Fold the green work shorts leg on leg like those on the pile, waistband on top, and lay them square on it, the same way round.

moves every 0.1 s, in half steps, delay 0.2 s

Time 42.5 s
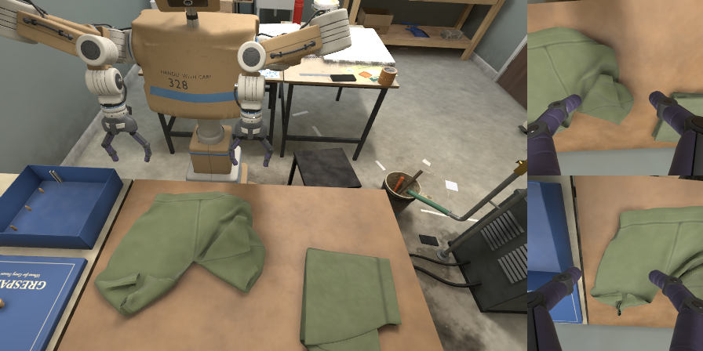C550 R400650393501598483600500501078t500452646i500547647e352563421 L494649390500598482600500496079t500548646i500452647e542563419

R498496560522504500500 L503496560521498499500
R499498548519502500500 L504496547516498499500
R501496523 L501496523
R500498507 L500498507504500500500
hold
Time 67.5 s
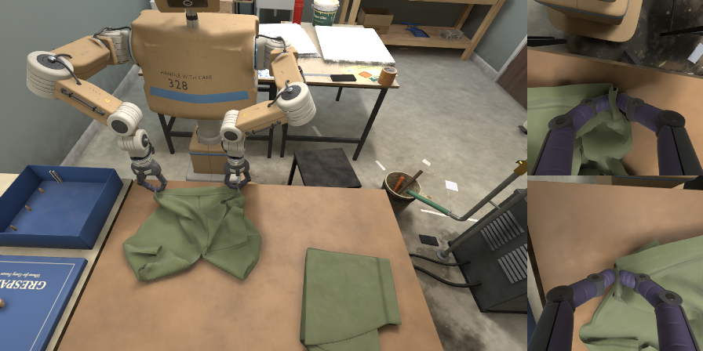C550 R408689393501600499600499498000t500493643i500509643e364589407 L481699405500600499599500515000t500508643i500492643e526600403

R508440505496500500500e502456511 L513418475494512499500
R507438503496500500500 L513416475494510499500
R507436503494500502500 L513416475494510499500
R507432503493500500500 L513416473494508499500e514438522
R507430500493500500500 L511416469492506498500e510428527
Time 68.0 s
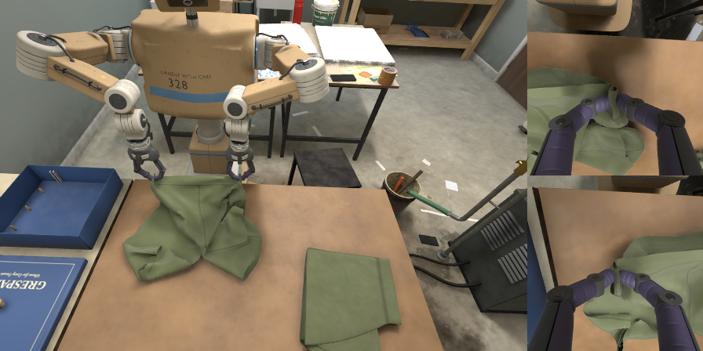C550 R409675394500600495600500498000t500493643i500509643e364580410 L484679399500600495600500506000t500508643i500492643e531587405

R508428495493500500500 L511414469492504498500e508428531
R509422487491500501500 L511412469490504499500e511436533
R510420482488500500500 L513412468488502500500
R511418476487500501500 L512414466486502500500e508446535
R511416469485500502500 L511412465486504500500e502440541
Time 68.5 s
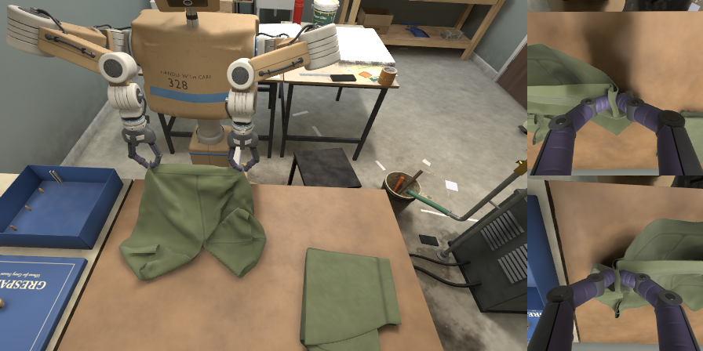C550 R412654391500599486600499498000t500493643i500509643e364565416 L488655389500599486600500501000t500508643i500492643e536567415

R509416466484500501500 L509412466485504498500e500450538
R508416464484500501500e518452536 L509414466483502499500e501462532
R507414462482500502500e524448542 L508414464483500499500e500464533
R508416464482500502500e522458535 L508418464484500501500e493458538
R505418464481502500500e518468529 L506418465483502499500e490460537
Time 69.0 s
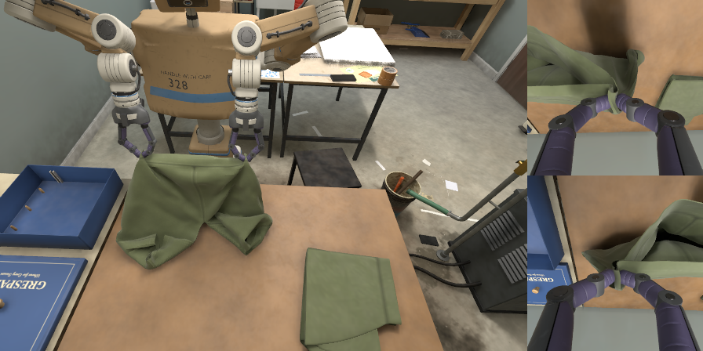C550 R415633381500596473600500498000t500493644i500509643e368553425 L491633379499596472600500498000t500508643i500491643e537554425

R503424467483500499500e516474525 L503422467483502499500e489470528
R500426469484500501500 L501424468483500499500
R499428472484500501500 L501426468484500501500
R500428469484500501500 L501426468484500501500
R501432471484500501500 L500430469484500501500
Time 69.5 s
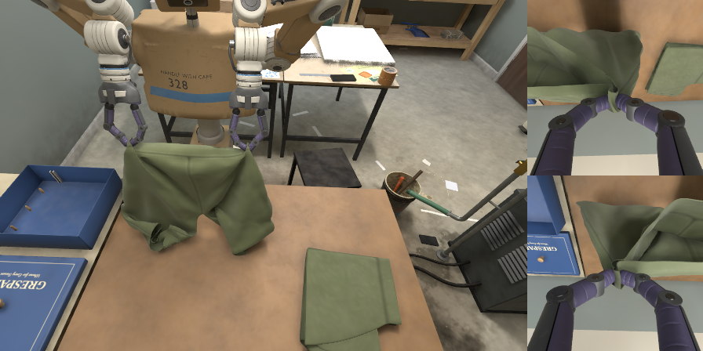C550 R416613371499591459600500498000t500493644i500509643e372545432 L492613369499591459600500497000t500508643i500491643e535546433

R501432471484500501500 L500432469483500499500
R498432471481500500500 L500432469483500499500
R498434471481500500500 L501434471483498499500
R498434471484502501500 L500434469481498500500
R498436471484502501500 L501436471482500502500e480488513
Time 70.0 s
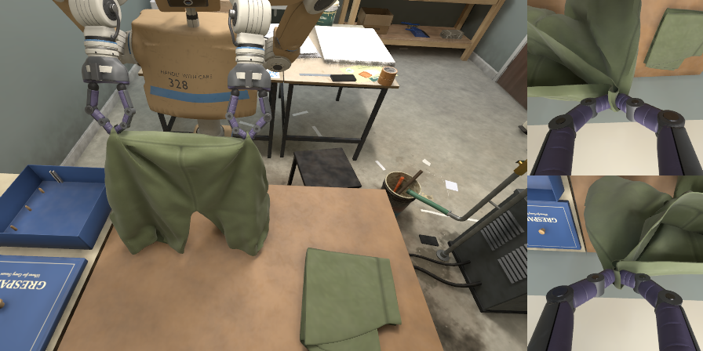C550 R416597363499585448600500498000t500493644i500509643e376542436 L492597361499585448600500497000t500508643i500491643e532543436

R501438471482500502500 L501438471484500501500e479488511
R501440471481500500500 L499438472483500499500e481494503
R498438471481500500500 L498438471481500500500
R495444470484500501500 L499444472481500500500
R496446472484500501500 L498448475484500501500
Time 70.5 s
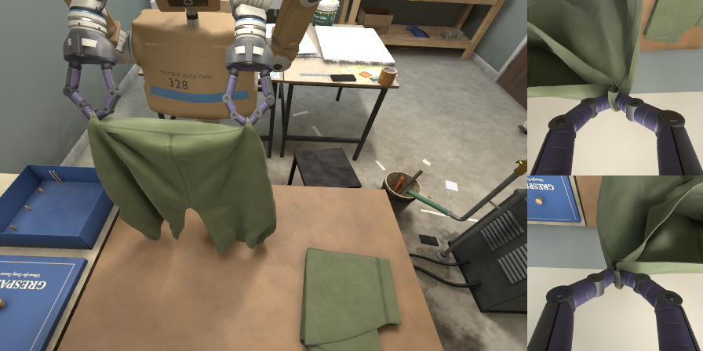C550 R417580354499576435600500498000t500493644i500509643e383541440 L493579351498576435600500498000t500507643i500491643e526540439

R498464482488500500500 L498464485488500500500
R498484497
hold
hold
hold
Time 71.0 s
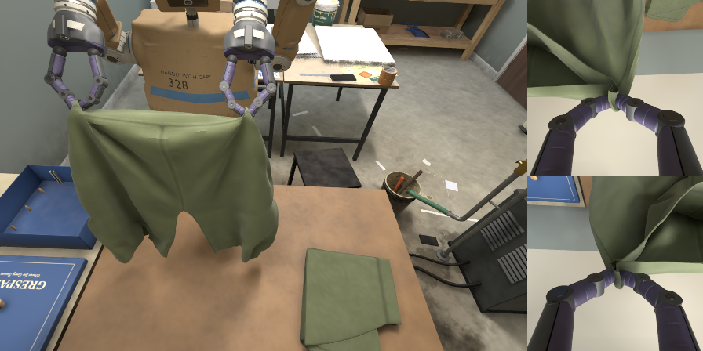C550 R417572349499571430600500498000t500493644i500509643e387541440 L493572347498571429600500498000t500507643i500491643e524539439

hold
hold
hold
hold
hold
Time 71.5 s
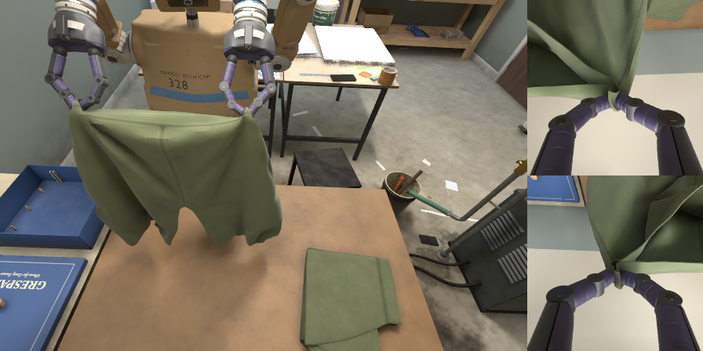C550 R417572349499571430600500498000t500493644i500509643e386541440 L493572347498570429600500498000t500507643i500491643e525539439

hold
hold
hold
hold
hold
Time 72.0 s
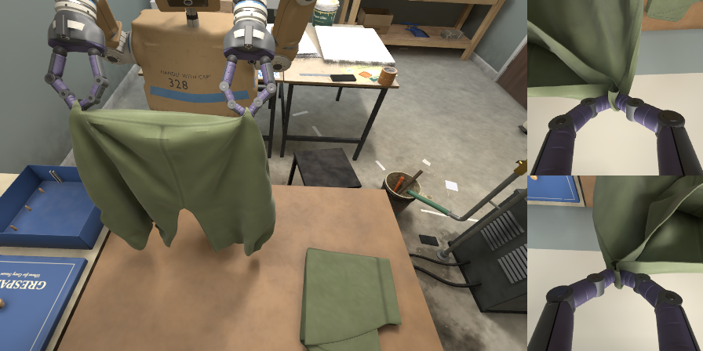C550 R417572349499571430600500498000t500493644i500509643e386541440 L493572347498570429600500498000t500507643i500491643e525539439

hold
hold
hold
hold
hold
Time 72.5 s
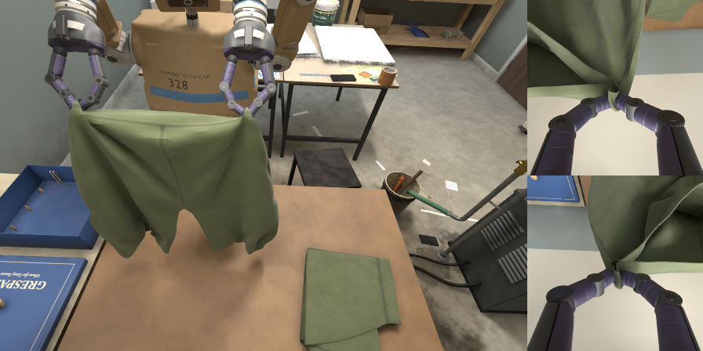C550 R417572349499571430600500498000t500493644i500509643e386541440 L493572347498570429600500498000t500507643i500491643e525539439

hold
hold
hold
hold
hold
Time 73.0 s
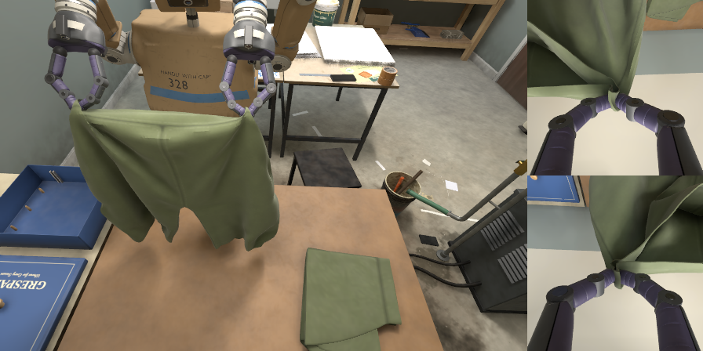C550 R417572349499571430600500498000t500493644i500509643e386541440 L493572347498570429600500498000t500507643i500491643e525539439

hold
hold
hold
hold
hold
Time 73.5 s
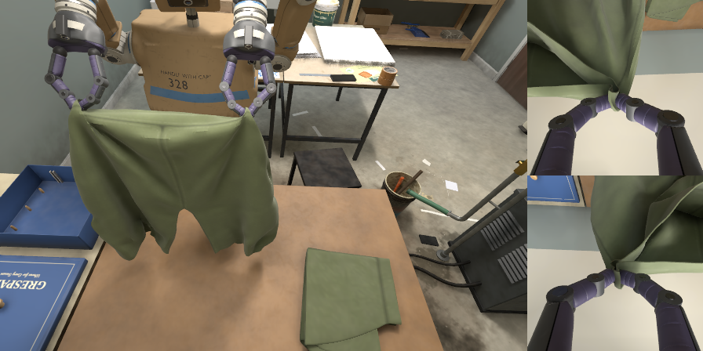C550 R417572349499571430600500498000t500493644i500509643e386541440 L493572347498570429600500498000t500507643i500491643e525539439

hold
hold
hold
hold
hold
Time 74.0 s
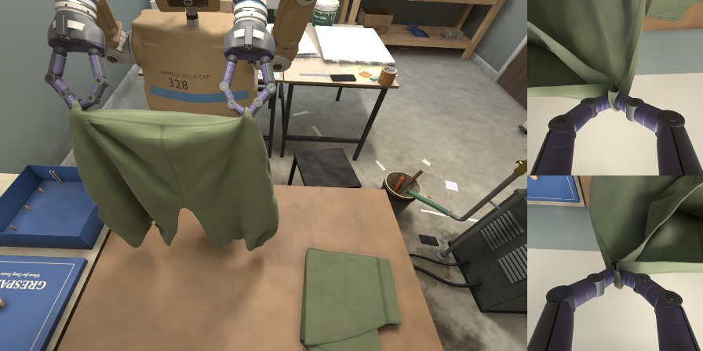C550 R417572349499571430600500498000t500493644i500509643e386541440 L493572347498570429600500498000t500507643i500491643e525539439

hold
hold
hold
hold
hold
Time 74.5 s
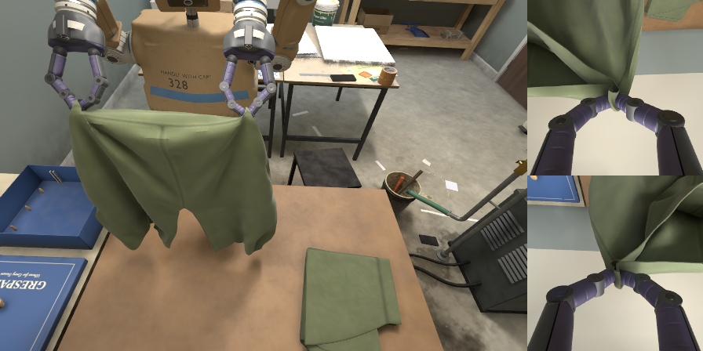C550 R417572349499571430600500498000t500493644i500509643e386541440 L493572347498570429600500498000t500507643i500491643e525539439

hold
hold
hold
hold
hold
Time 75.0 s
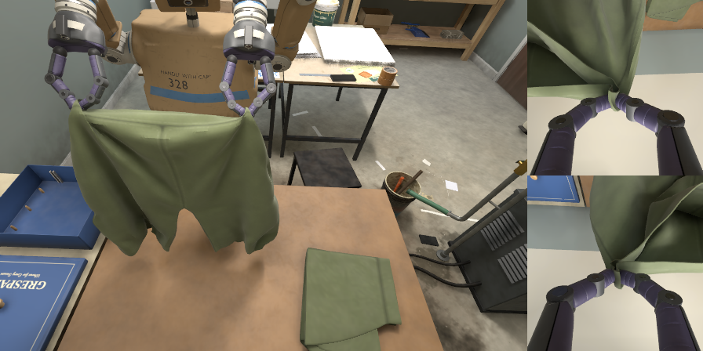C550 R417572349499571430600500498000t500493644i500509643e386541440 L493572347498570429600500498000t500507643i500491643e525539439

hold
hold
hold
hold
hold
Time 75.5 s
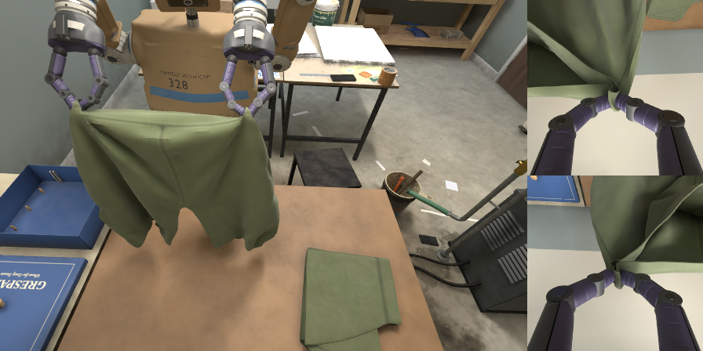C550 R417572349499571430600500498000t500493644i500509643e386541440 L493572347498570429600500498000t500507643i500491643e525539439

hold
hold
hold
hold
hold
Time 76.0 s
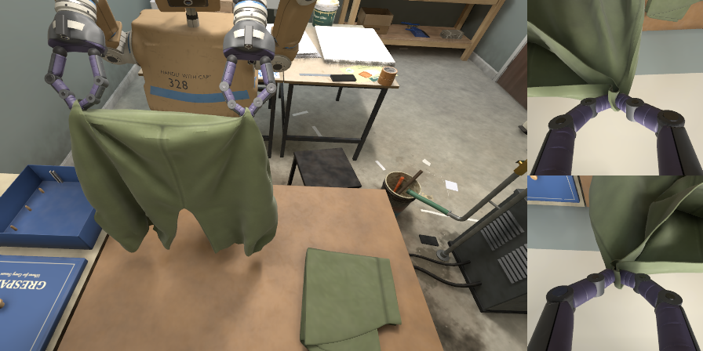C550 R417572349499571430600500498000t500493644i500509643e386541440 L493572347498570429600500498000t500507643i500491643e525539439

hold
hold
hold
hold
hold
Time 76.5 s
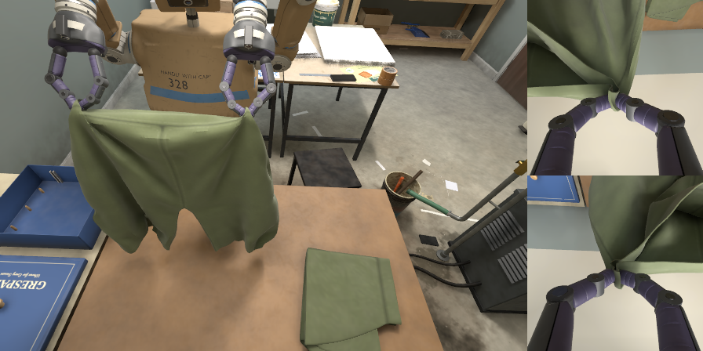C550 R417572349499571430600500498000t500493644i500509643e386541440 L493572347498570429600500498000t500507643i500491643e525539439

hold
hold
hold
hold
hold
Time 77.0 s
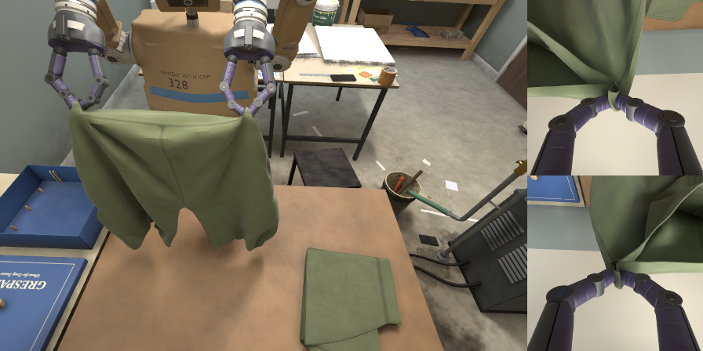C550 R417572349499571430600500498000t500493644i500509643e386541440 L493572347498570429600500498000t500507643i500491643e525539439

hold
hold
hold
hold
hold
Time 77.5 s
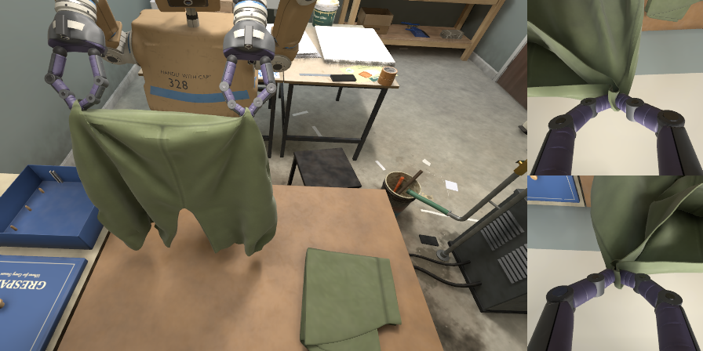C550 R417572349499571430600500498000t500493644i500509643e386541440 L493572347498570429600500498000t500507643i500491643e525539439

hold
hold
hold
hold
hold
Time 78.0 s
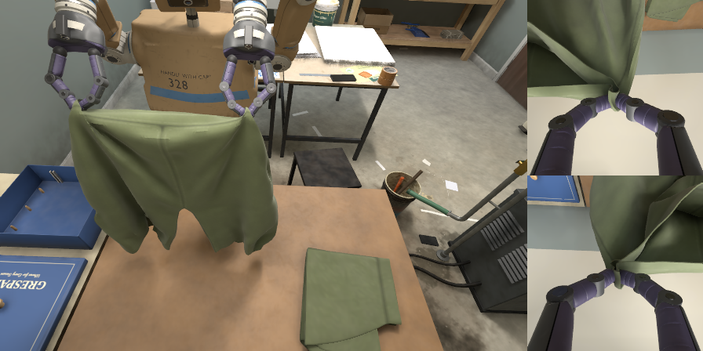C550 R417572349499571430600500498000t500493644i500509643e386541440 L493572347498570429600500498000t500507643i500491643e525539439

R495500482493500500500 L501500483494500499500
R493504459487500501500 L502504458488500500500
R492510439482500502500 L501510438484500501500
R493512426479500501500 L498510426479500501500
R495512418478500500500 L498512418477500501500
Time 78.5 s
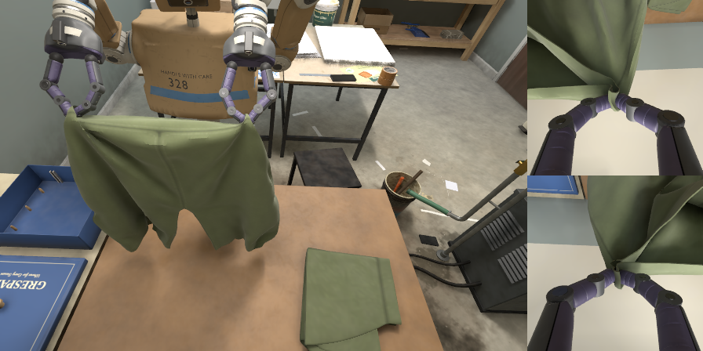C550 R416573343498567426600500498000t500493644i500509643e386542438 L493573341498567426600500497000t500507643i500491643e525541437

R494512416476500499500 L497514417477500501500
R495514421476500499500 L497514421477498501500
R492516424477502501500 L498514426477500501500
R494516431477502501500 L498514430477500501500
R495516437477500501500 L500516436477500501500
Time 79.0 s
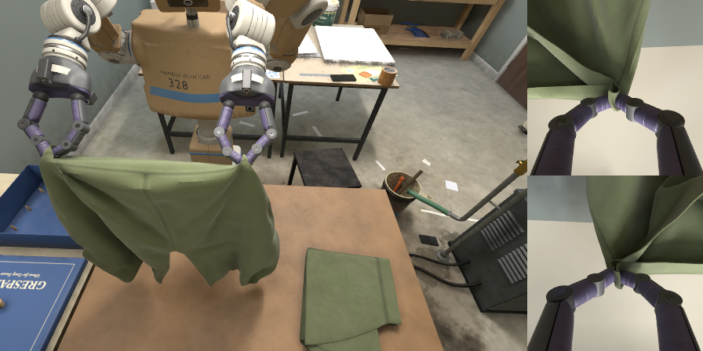C550 R416577321499552415600500498000t500493644i500509643e387551428 L492577319498552415600500498000t500507643i500491643e523548426

R494518449481500500500e504552462 L499518451481500500500
R495522470488500500500 L498520471488500500500
R493528497497500499500 L499526498496500500500
R495532522503500501500e473506491 L501532523503500501500
R497536544509500499500 L501536542510500501500
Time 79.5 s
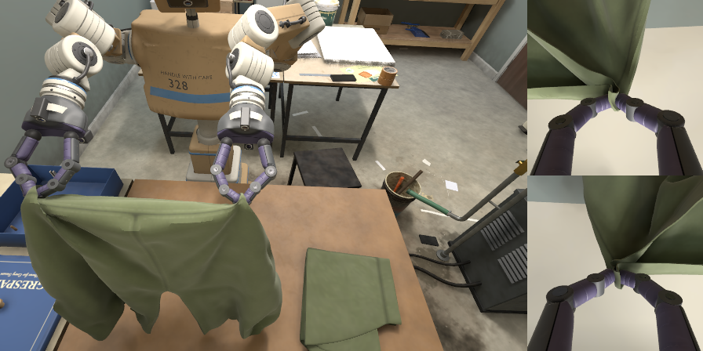C550 R416583307498540409600500498000t500493644i500509643e389562420 L492583305498540409600500497000t500507643i500491643e522557418

R498542556513500499500 L501542554514500500500
R498546560516500499500 L503546560516500499500
R497550563519500500500 L503548564521500499500
R499552569523502499500 L502552570523498499500
R499552577525502498500 L503552576525498498500
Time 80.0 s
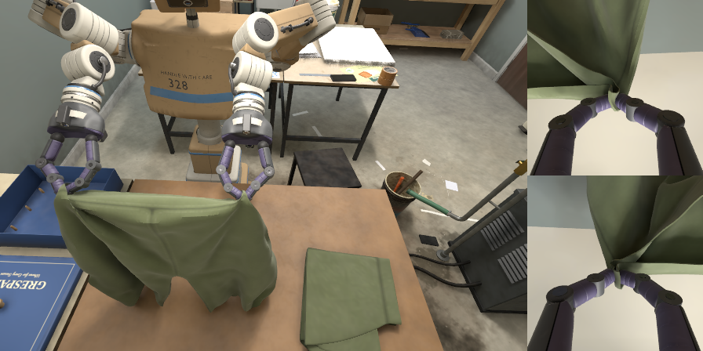C550 R416594319499549413600500498000t500493644i500509643e380559420 L492594317498549413600500497000t500507643i500491643e529556420

R500554583528500499500 L502556582527500497500
R500556583528500499500e485490507 L502554582528500499500
R499558581528500499500e490492506 L502558582528500499500
R498558579528500499500e488500500 L504558581528500499500
R499560577528502499500e490506495 L503560576528500499500
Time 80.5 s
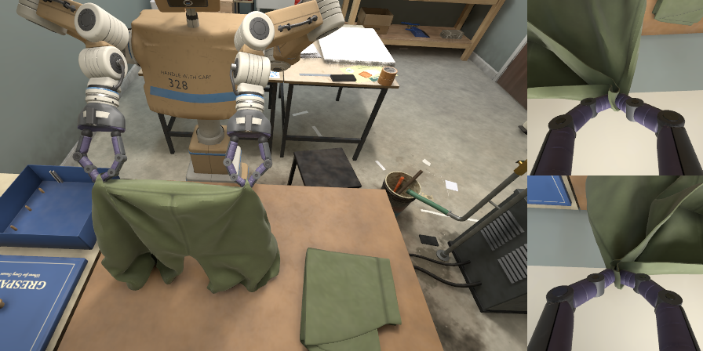C550 R416610338499567426600500498000t500493644i500509643e374556422 L493610337498567426600500497000t500507643i500491643e534555423

R500562575528502499500e496502498 L502560574528498499500
R499564574528500499500e497500499 L502564574527498497500
R499564574526500500500e495506496 L502564574525500498500
R498566575526500500500e494514490 L502564574526500500500
R499566574526500500500 L502566574526500500500e504514491
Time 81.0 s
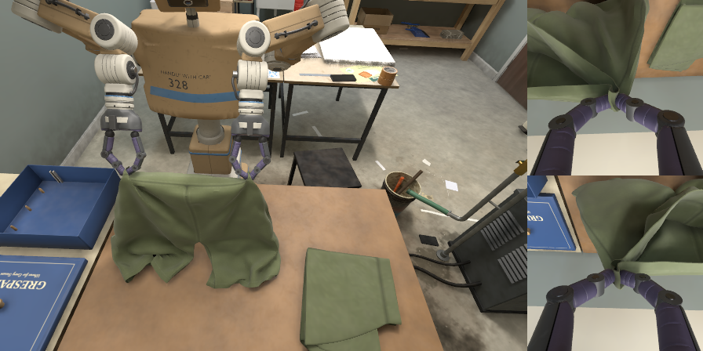C550 R417628359499583444600500498000t500493644i500509643e371556422 L493628358499583444600500498000t500507643i500491643e539556423

R500568571526500500500 L502566570525500498500
R498568568525500498500 L501568568525500498500
R500568567523500499500 L502568567523500499500
R500570567523500499500 L502570567523500499500
R501570566523500499500 L502570567522500498500
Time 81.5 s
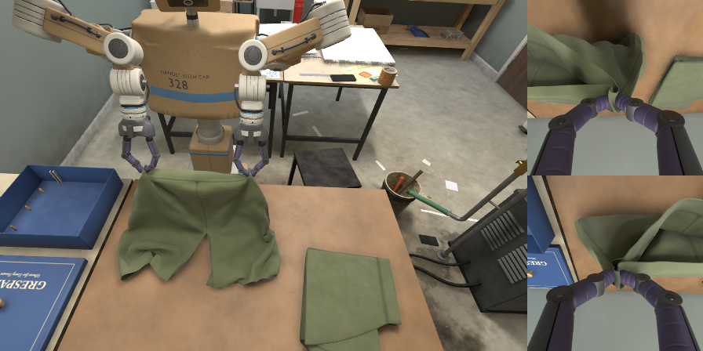C550 R417645376500592461600499498000t500493644i500509643e370560419 L494645374499592461600500498000t500507643i500491643e540560421

R500572564522502500500 L502570563521500499500e495532477
R498572560521502499500 L503570560521500499500e495534477
R498574560521500499500 L503574560521500499500e493542474
R499572558519500500500 L501574558521500499500e493546474
R499570555517500501500 L502570556519500500500
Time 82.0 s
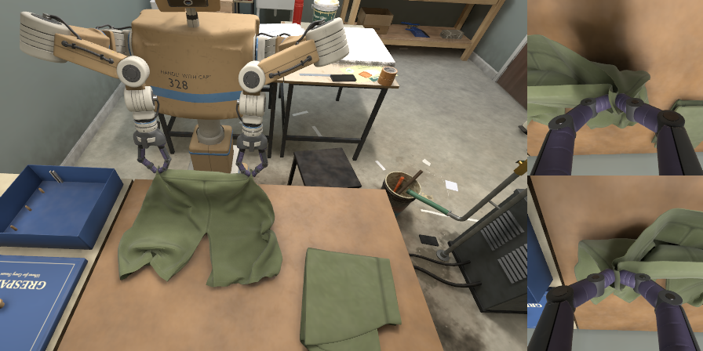C550 R417664392500598479600499497000t500493644i500509644e370570413 L494664390500598479600500498000t500507643i500491643e540568416

R501568554516500499500 L501568554516500499500
R501562547513500499500 L502560548512500500500
R499558543512500500500 L500556545512500500500
R499552539509500499500 L501552539509500499500
R499550539509500499500 L502550537509500499500
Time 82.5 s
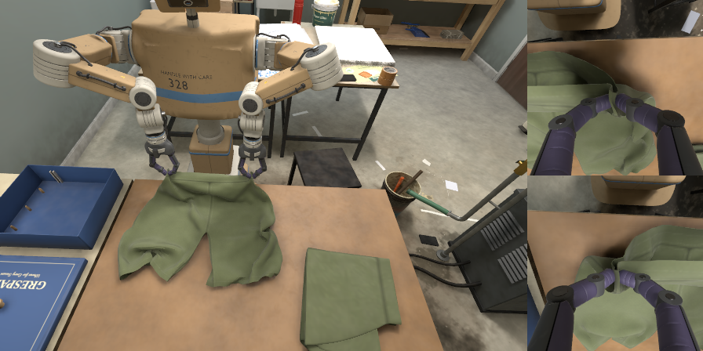C550 R418683405500600493600500498000t500493644i500509644e372583408 L495682403500600492600500498000t500507643i500491643e538580409

R499546536507500500500 L501546535507500500500
R499542529504500500500 L500542531504500500500e494532490
R498538527504500500500 L501538528504500500500
R499520517 L500520519
R498506508
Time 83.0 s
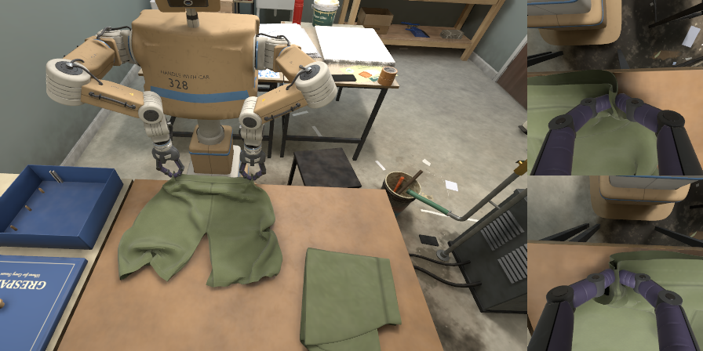C550 R418696413500600499600500498000t500493644i500509644e374595406 L495696412500600499600500498000t500507643i500491643e536591406

L499498503
hold
hold
hold
R498498504 L500496504
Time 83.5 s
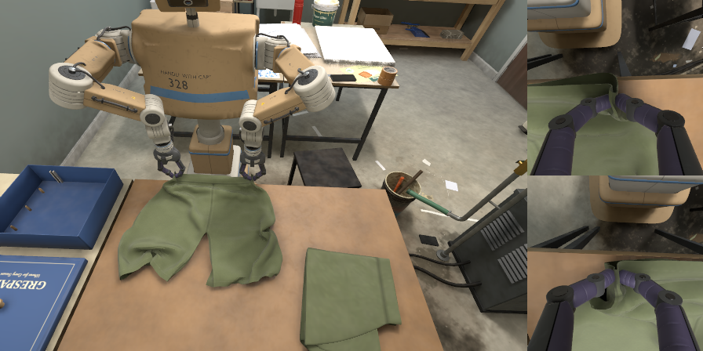C550 R418697415500600500600500498000t500493644i500509644e375597405 L495698413500600500600500498000t500507643i500491643e535593405

R499498517507500500500 L500498519507500500500
R500500533516500499500 L500500533516500499500
R500502540521500499500 L500500540521500499500
R499502543521500499500 L501500542522500498500
R499500543521500499500 L502502544522500500500
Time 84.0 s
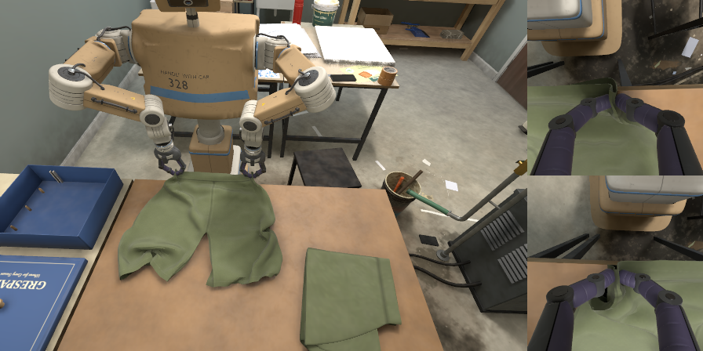C550 R418698420501600509600500498000t500493644i500509644e374599405 L495698419500600509600500498000t500507643i500491643e536594405

R499500543522500500500 L501502542522500500500
R501502542522500500500 L501502542521500499500
R501502542522500498500 L501502542521500499500
R499502543522500498500 L502502544522500498500
R499502539519500500500 L501500539521500499500e496508498
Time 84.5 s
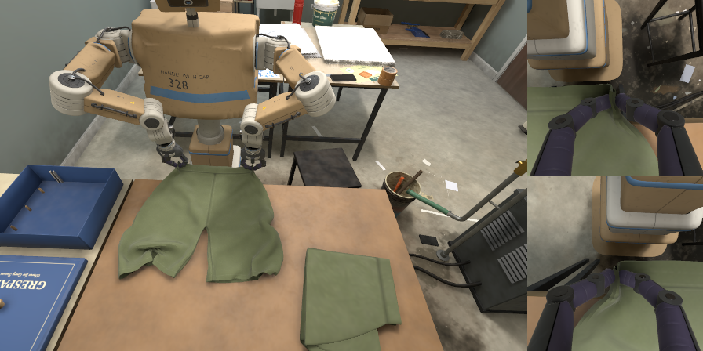C550 R418699432501596528600500497000t500493644i500509644e372604405 L495699430500596528600500498000t500507643i500491643e537598405

R500500526513500501500 L500500526
L500498512504500500500
hold
hold
hold
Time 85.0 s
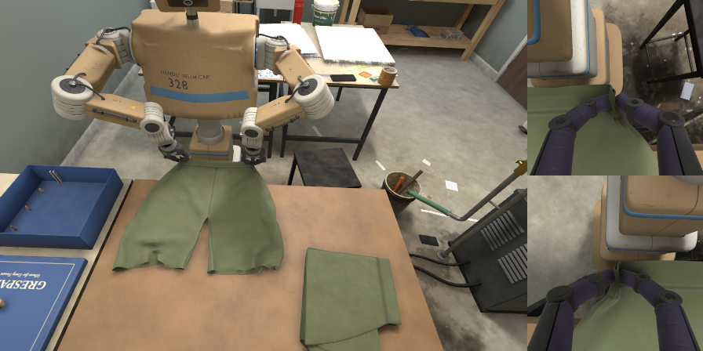C550 R418699437501593537600500498000t500493644i500509644e372606405 L495699436501593537600500498000t500507643i500491643e536599405

hold
hold
hold
hold
hold
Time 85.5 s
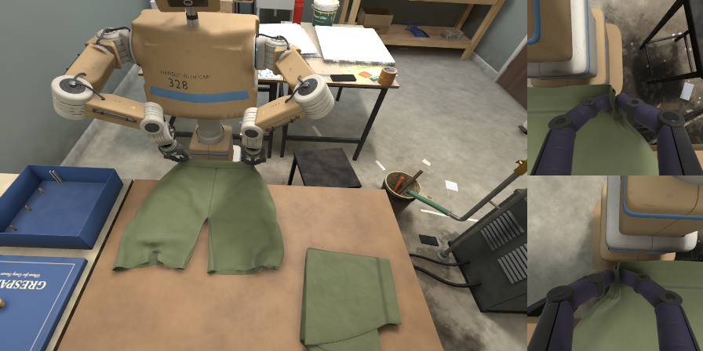C550 R418699437501593537600500498000t500493644i500509644e372606405 L495699436501593537600500498000t500507643i500491643e536599405

Rt500517490i500473485 Lt500483491i500526485
Rt500502497i500490495 Lt500498498i500509496
Rt500487502i500510502 Lt500513502i500490502
Rt500482503i500516503 Lt500518503i500484503
Rt500482503i500518503 Lt500518503i500481503
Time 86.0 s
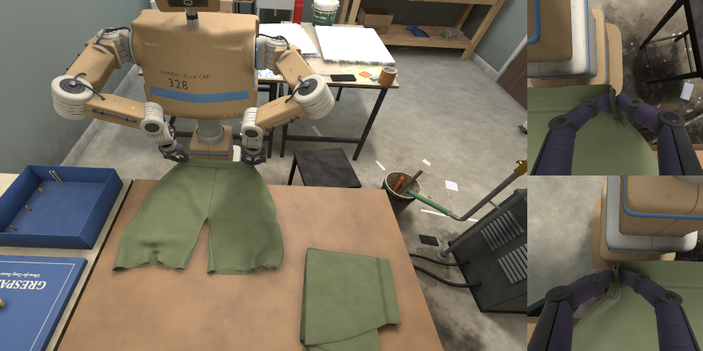C550 R418699437501593537600500497001t500491643i500509643e372606405 L495699436501593537600500498001t500509643i500491644e536599405

Rt500492501i500510502 Lt500508501i500489502
Li500496501
Rt500499500i500501500 Lt500501500i500499500
R497482499494500499500t500498500i500502500 L499480498496500500500i500499500
R497456495487500499500t500499500i500501500e494454499 L500454493488500500500
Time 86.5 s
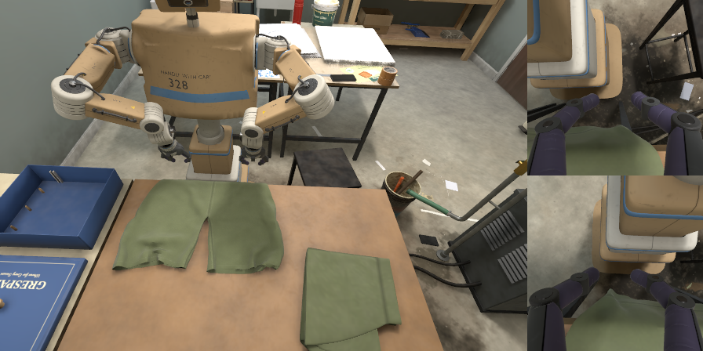C550 R418699437501593537600500498036t500474646i500526647e372606405 L495699436501593537600500498036t500527646i500474647e536599405

R495440489483500499500t500497500i500503500e493440500 L500440488482500502500t500503500i500497500
R494436483481500500500t500499500i500501500 L502438485481500500500t500501500i500499500
R493442478482500502500t500496500i500505500 L503442479481500500500t500504500i500496500
R491446475482500502500t500499500i500501500 L504446473481500500500t500501500i500499500
R491452470481500500500t500496500i500505500 L506450468481500500500t500505500i500495500
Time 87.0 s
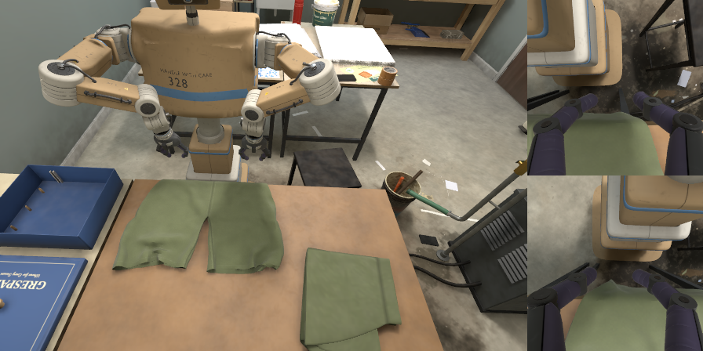C550 R417687433501597525600499497041t500471646i500528647e370596406 L496687432500597525600500498041t500529646i500472647e538589407

R487454465479500501500t500499500i500501500 L508454464481500500500t500501500i500499500
R485456457481500503500t500495500i500505500 L511456458481502500500t500505500i500495500
R481456448479500501500t500499500i500501500 L516456447480500498500t500501500i500499500
R476458440479498501500t500495500i500505500 L517458437480500498500t500505500i500495500
R472460433479500501500t500499500i500501500e470464519 L520460431478500500500t500501500i500499500
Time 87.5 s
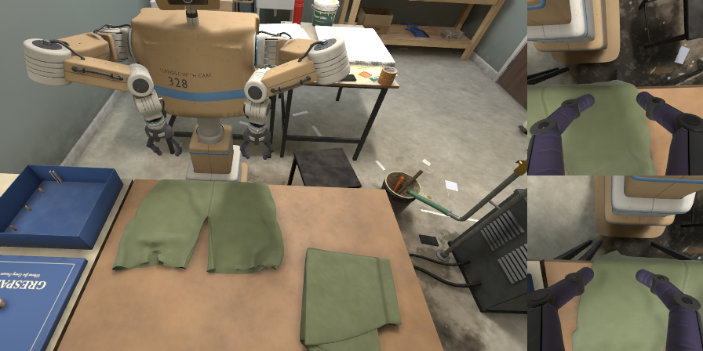C550 R415675423500600508600500497050t500466646i500533647e368583408 L499675421500600508600500497050t500534646i500467647e543577412

R472464430481500500500t500496500i500505500e468468520 L522462429479500501500t500504500i500495500
R470464427479500501500t500499500i500501500 L524464426479500501500t500501500i500499500e524482527
R469468425479500501500t500496500i500505500 L523468424480500498500t500504500i500495500
R469474425479500501500t500499500i500501500 L522472422480500498500t500501500i500499500
R470482427481500500500t500496500i500504500 L521480425481500500500t500504500i500496500
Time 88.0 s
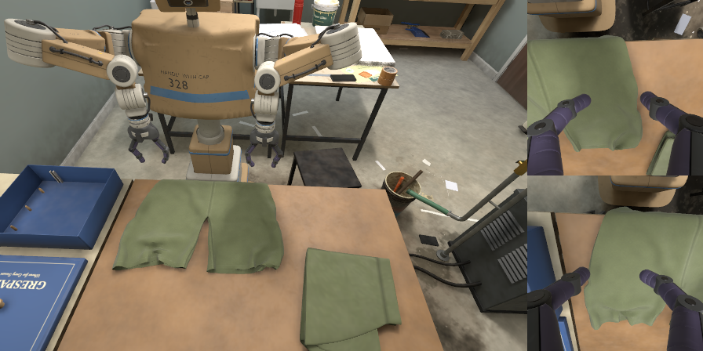C550 R408666404500599490600500498057t500463646i500536647e360574413 L505666402499600490600500498057t500537646i500464647e550571419

R475486431482500502500t500499500i500501500 L519486429481500500500t500501500i500499500
R479492437482500502500t500497500i500504500 L516492435481500500500t500503500i500496500
R481496441482500502500t500499500i500501500 L515496438481500500500t500501500i500498500
R480500442484500501500t500497500i500503500 L515500441483500499500t500503500i500497500
R482502442484500501500t500499500i500501500 L513502442484500501500t500501500e498510494
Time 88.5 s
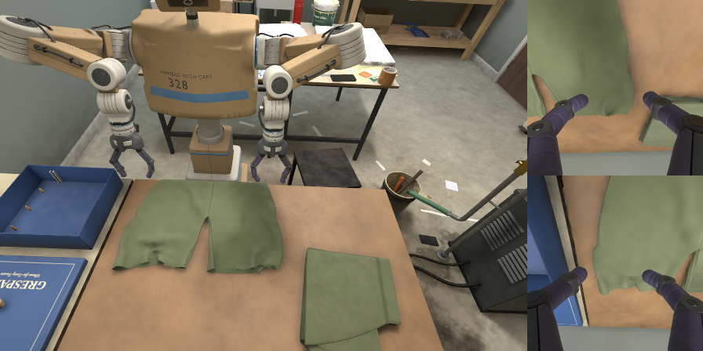C550 R401663384499597475600500498065t500459646i500540647e355573414 L510662382499597474600500498065t500541646i500460647e554572421

R481504441483500499500t500498500i500503500 L512504440484500501500t500502500i500498500
R482506442483500499500i500502500e496510498 L512504440484500501500
R484510444486500500500t500498500i500502500e500514496 L510508444486500500500t500502500i500498500
R484512444486500500500 L511512443486500500500e502538485
R485516446487500499500i500501500 L510516444487500501500e502540485
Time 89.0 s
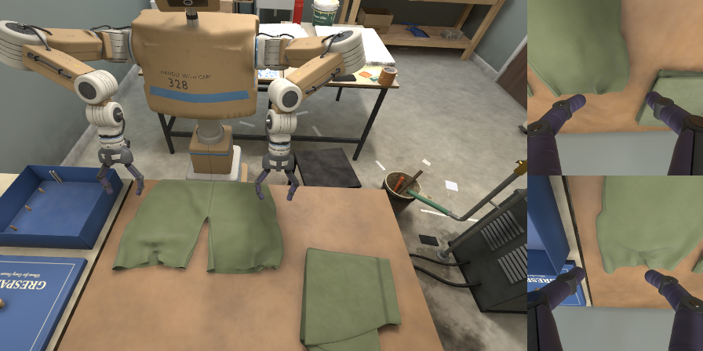C550 R397664368499592462600500498070t500457646i500543647e353576414 L514664365499592462600500498069t500543646i500458647e554575420

R485520446488500500500 L510520444487500501500e498536485
R489516460491500501500 L506516461490500499500
L502506485
R498498501
R499498506497500499500
